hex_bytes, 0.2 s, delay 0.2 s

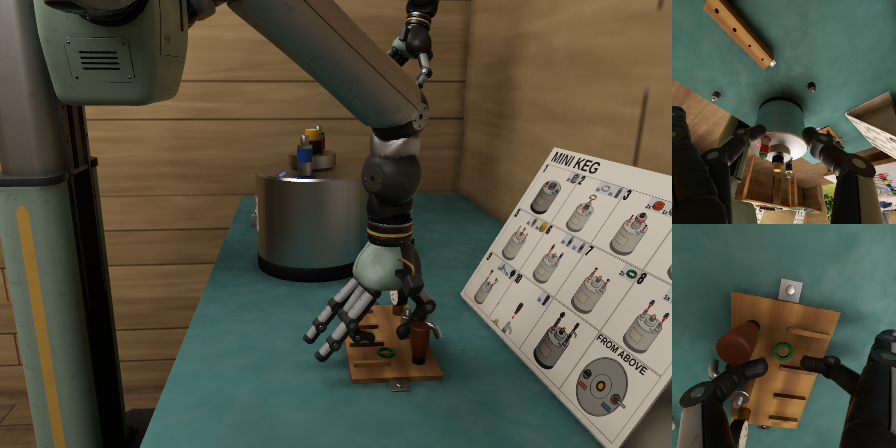R 70 359 666, 0 100 0, -94 0 -33, 33, tips 0 -26 129, 23 101 131, 0 25 130, -23 103 129. L 158 41 1297, -23 93 -27, 76 -1 -65, 41, tips 0 30 145, 23 -103 129, 0 -28 146, -23 -102 130. Base. Camera 388, 0 28 96, 100 0 0

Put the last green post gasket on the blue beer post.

7F97FF84C800800800BD7800800800800800800800800800800800800800800800800800800ACC800800800800800800800800800800800800800800800
